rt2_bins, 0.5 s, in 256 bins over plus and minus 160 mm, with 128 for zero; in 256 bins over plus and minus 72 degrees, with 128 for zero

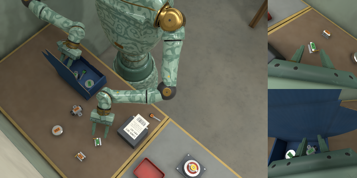R 421 -166 139, 73 -2 -69, 4 -100 7, 35. L 594 194 58, 68 24 -69, 35 -93 3, 52. Base. Camera 758 511 1324, -34 -23 -91, -56 83 0

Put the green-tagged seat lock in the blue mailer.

0 128 128 128 128 128 128 174 155 137 122 128 134 153 134 128 128 128
